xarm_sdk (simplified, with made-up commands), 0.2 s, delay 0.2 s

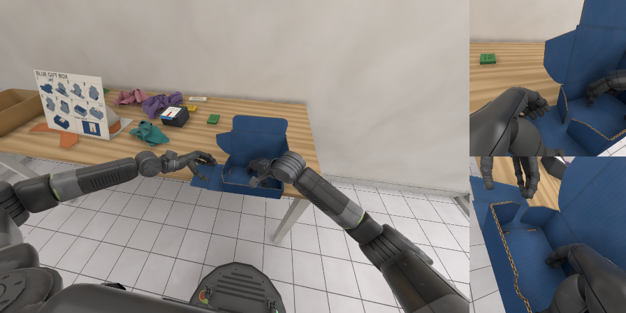R 466 -8 816, 1 0 -100, 79 61 1, 82, tips 14 -3 124, 23 94 126, 6 95 125, -10 40 65, -21 40 59. L 456 181 852, -5 -70 -72, -99 13 -6, 62, tips 15 -9 125, 21 -86 126, 4 -85 125, -12 -86 121, -28 -88 110. Base. Head 10 45. Camera 98 15 1358, 66 12 -74, 17 -99 -1
right.set_servo_cartesian([465.7, -8.0, 816.2, 179.3, 0.2, 127.9])
right.set_gripper_position(725)
right.move_thumb(14.3, -2.8, 124.1)
right.move_index(23.5, 93.7, 125.6)
right.move_middle(6.1, 94.6, 124.6)
right.move_ring(-9.9, 40.4, 64.9)
right.move_little(-21.2, 39.5, 58.7)
left.set_servo_cartesian([455.7, 180.9, 851.9, -175.5, -44.1, -100.5])
left.set_gripper_position(549)
left.move_thumb(14.6, -8.5, 124.8)
left.move_index(21.1, -85.7, 125.7)
left.move_middle(4.1, -85.3, 125.1)
left.move_ring(-12.2, -86.3, 121.5)
left.move_little(-27.7, -87.8, 109.7)
base.move(0.0, 0.0, 0.0)
head.move(9.6, 44.8)

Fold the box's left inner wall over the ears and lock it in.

right.set_servo_cartesian([467.2, -8.1, 815.5, 179.3, 0.3, 127.9])
right.set_gripper_position(684)
right.move_thumb(15.3, 2.2, 125.1)
right.move_index(23.4, 93.4, 125.5)
right.move_middle(5.9, 96.1, 125.6)
right.move_ring(-9.9, 40.4, 62.8)
right.move_little(-21.2, 39.5, 57.7)
left.set_servo_cartesian([457.0, 180.6, 850.6, -175.7, -44.2, -100.3])
left.set_gripper_position(554)
left.move_thumb(14.7, -8.1, 124.8)
left.move_index(21.0, -86.0, 125.7)
left.move_middle(4.2, -86.0, 125.2)
left.move_ring(-12.1, -86.8, 121.5)
left.move_little(-27.6, -87.9, 109.9)
base.move(-0.1, 0.0, 0.0)
head.move(9.5, 44.7)
